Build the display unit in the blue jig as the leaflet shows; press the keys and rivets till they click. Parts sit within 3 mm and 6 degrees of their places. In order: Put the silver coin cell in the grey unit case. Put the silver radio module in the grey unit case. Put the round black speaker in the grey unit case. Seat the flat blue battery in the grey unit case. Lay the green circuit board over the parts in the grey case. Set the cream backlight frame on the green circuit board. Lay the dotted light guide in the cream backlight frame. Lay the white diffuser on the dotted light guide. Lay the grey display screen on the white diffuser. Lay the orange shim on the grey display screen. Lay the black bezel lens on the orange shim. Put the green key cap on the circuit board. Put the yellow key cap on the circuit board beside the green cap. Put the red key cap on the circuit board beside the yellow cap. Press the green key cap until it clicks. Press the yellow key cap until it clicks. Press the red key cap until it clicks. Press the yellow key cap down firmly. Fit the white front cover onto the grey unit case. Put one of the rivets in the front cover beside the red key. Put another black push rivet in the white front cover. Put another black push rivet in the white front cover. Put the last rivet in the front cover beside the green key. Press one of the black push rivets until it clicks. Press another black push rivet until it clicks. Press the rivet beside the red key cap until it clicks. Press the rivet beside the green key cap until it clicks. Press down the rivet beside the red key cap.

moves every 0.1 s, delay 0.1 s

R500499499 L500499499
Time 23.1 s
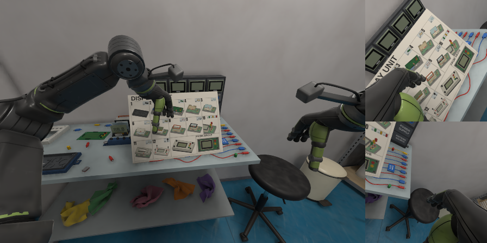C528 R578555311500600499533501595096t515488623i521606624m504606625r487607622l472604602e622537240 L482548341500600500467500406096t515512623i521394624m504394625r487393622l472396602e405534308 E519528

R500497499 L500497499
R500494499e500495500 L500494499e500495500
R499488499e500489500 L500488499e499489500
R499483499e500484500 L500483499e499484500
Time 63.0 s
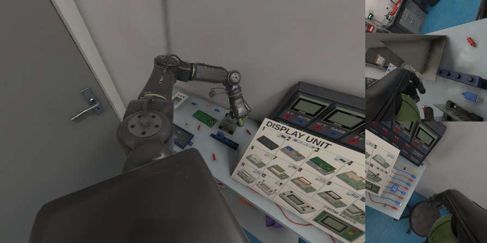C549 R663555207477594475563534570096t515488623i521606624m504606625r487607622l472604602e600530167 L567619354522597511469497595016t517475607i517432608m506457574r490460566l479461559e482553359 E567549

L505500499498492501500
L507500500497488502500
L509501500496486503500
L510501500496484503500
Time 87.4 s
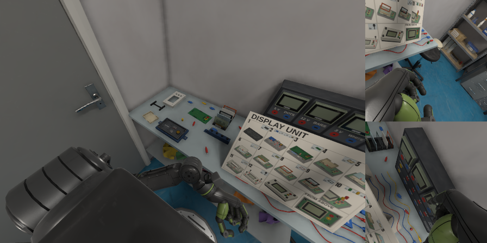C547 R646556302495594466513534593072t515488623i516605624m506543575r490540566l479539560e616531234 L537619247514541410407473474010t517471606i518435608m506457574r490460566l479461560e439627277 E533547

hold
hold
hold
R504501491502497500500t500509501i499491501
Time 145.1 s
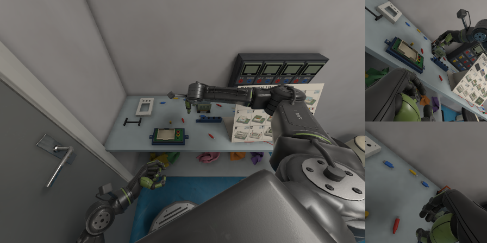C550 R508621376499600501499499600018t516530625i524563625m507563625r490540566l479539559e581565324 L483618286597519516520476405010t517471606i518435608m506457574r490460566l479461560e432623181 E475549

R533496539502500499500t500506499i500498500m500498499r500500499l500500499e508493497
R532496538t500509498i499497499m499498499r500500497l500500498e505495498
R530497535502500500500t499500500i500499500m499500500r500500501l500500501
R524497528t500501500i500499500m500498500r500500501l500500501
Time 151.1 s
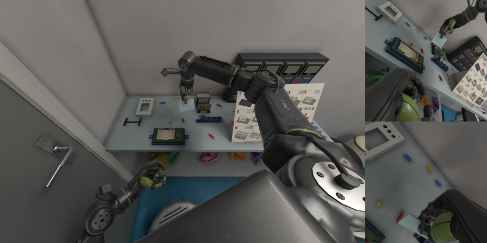C550 R497610376516589458481545587000t515539625i524553626m507553626r490542559l479540554e557557333 L483618286597519516520476405010t517471606i518435608m506457574r490460566l479461560e432623181 E475549

R460500470483493496500t502507498e454497503
R461500470484494496500
R462502470485494496500
R466511473487494497500
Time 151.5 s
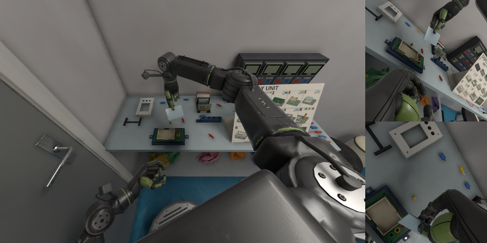C550 R480610362527575439477566571000t516539625i524553626m507553626r490542559l479540554e536557333 L483618286597519516520476405010t517471606i518435608m506457574r490460566l479461560e432623181 E475549

R472520478490495498500
R482528485494498499500
R491531492
R496529495500500500500
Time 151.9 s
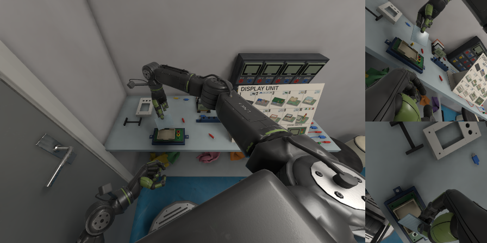C550 R470620353533565432475576560000t516539625i524553626m507553626r490542559l479540554e524564330 L483618286597519516520476405010t517471606i518435608m506457574r490460566l479461560e432623181 E475549

R497522497
R499512498
hold
hold
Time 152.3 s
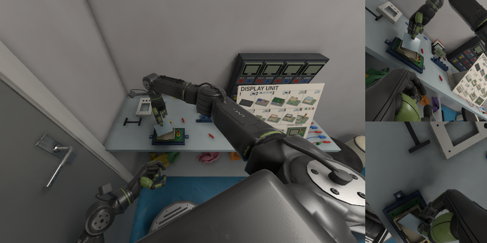C550 R468628352533565432475576560000t516539625i524553626m507553626r490542559l479540554e522567329 L483618286597519516520476405010t517471606i518435608m506457574r490460566l479461560e432623181 E475549

hold
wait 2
R502499500
hold
hold
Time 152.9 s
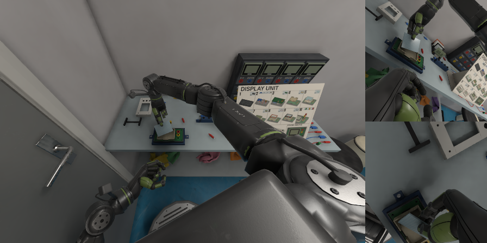C550 R469628352533565432475576561000t516539625i524553626m507553626r490542559l479540554e523567329 L483618286597519516520476405010t517471606i518435608m506457574r490460566l479461560e432623181 E475549

hold
R502500498500501501500
R504500497501502503500
R504501497501503503500
R504502497500505501500
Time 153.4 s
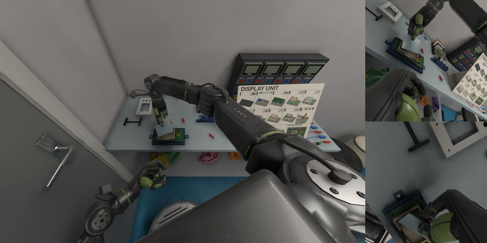C550 R469628352531566432475575561000t516539625i524553626m507553626r490542559l479540554e526568330 L483618286597519516520476405010t517471606i518435608m506457574r490460566l479461560e432623181 E475549

R505502495500510500500
R507500494500514500500e518501504
R508499493500516500500e521500504
R508498493500516500500
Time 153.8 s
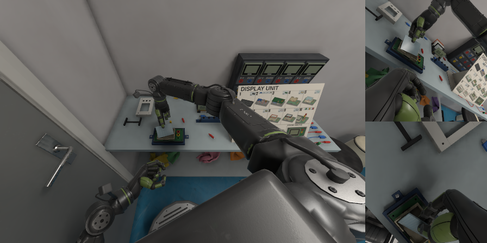C550 R471629350518567428485574565000t516539625i524553626m507553626r490542559l479540554e535569331 L483618286597519516520476405010t517471606i518435608m506457574r490460566l479461560e432623181 E475549

R508499493500516500500
R507499494500514500500
R505500495499510500500
R503501497499506500500
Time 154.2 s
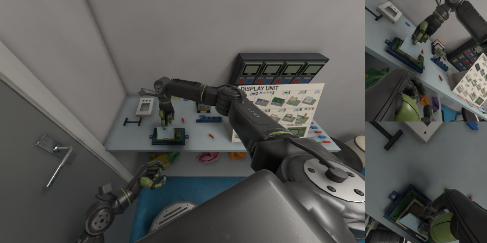C550 R473629348503567426498574567000t516539625i524553626m507553626r490542559l479540554e541570332 L483618286597519516520476405010t517471606i518435608m506457574r490460566l479461560e432623181 E475549

R501504498
R500505499
R500503499
hold
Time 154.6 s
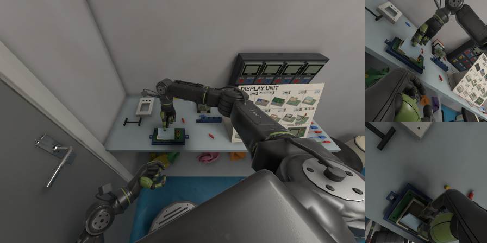C550 R474631347499566425502575566000t516539625i524553626m507553625r490542559l479540554e543572331 L483618286597519516520476405010t517471606i518435608m506457574r490460566l479461560e432623181 E475549

hold
Rt500505498i500498499m499498499
Rt500502500i500499500m500499500
Rt500499500i500501500m500501500
Rt500497500i500503500m501503500
Rt500495500i500505500m500505500
Rt500493499i500509499m500508499r500499503l500500502
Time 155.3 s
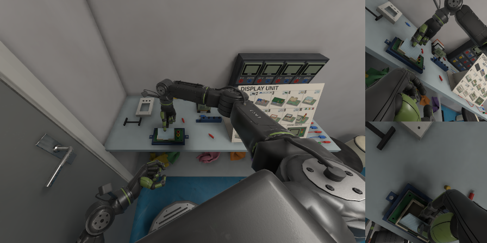C550 R474631347499566425502575566003t515536625i524554626m507555626r490542559l479540554e543572331 L483618286597519516520476405010t517471606i518435608m506457574r490460566l479461560e432623181 E475549

Rt500496500i500507500m499506500r500499505l500500503
Ri500504500
R500499499502501501500t500498500i500503500m500503500r500500504
R501498499506506502500l500500502
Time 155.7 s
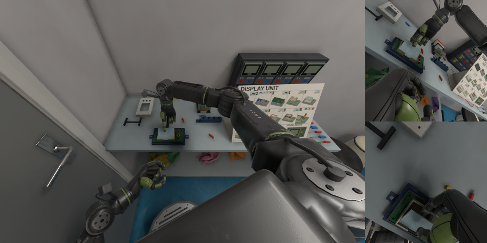C550 R474631347499566425502575566015t515531625i524562626m506562625r490540563l478540557e543572331 L483618286597519516520476405010t517471606i518435608m506457574r490460566l479461560e432623181 E475549

R502497498509511503500t500497500i500503500m500503500
R502497498511513503500r500500501
R502499499511512503500t500497500i500503500m500503500l501499501
R501500499511511504500m500502500
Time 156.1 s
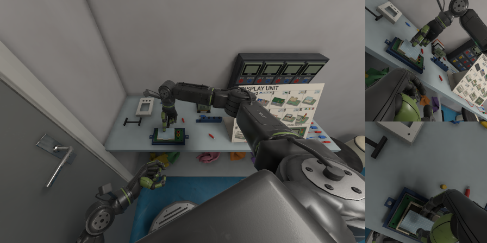C550 R474631347487575435509566574021t515529625i524565626m506565625r490541565l478540558e550572331 L483618286597519516520476405010t517471606i518435608m506457574r490460566l479461560e432623181 E475549

R501501499510511504500t500497500i500503500m500502500
R501501499509511503500
R500501499509511503500t500497500i500502500m500502500l500500501e510498499
R501501499509510503500t500498500
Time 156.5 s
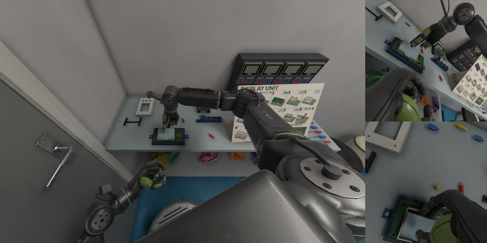C550 R474633348471583453521553582027t515526625i524568626m506568625r490540566l479539559e558572330 L483618286597519516520476405010t517471606i518435608m506457574r490460566l479461560e432623181 E475549

R501500498509509503500t500498500i500503500m500503500
R500501498508509502500m500502500
R500501498508509502500t500499500
R500501498508508502500
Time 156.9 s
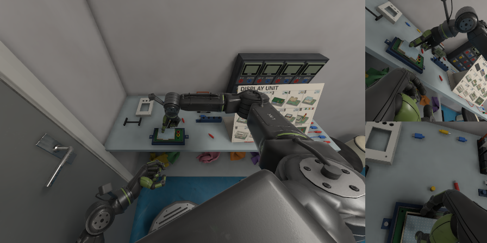C549 R473633348462587469531543585031t515524625i524570625m506570625r490540566l478539560e560573330 L483618286597519516520476405010t517471606i518435608m506457574r490460566l479461560e432623182 E475549

R500500498507507502500m500501500
hold
hold
R500499500500500500500
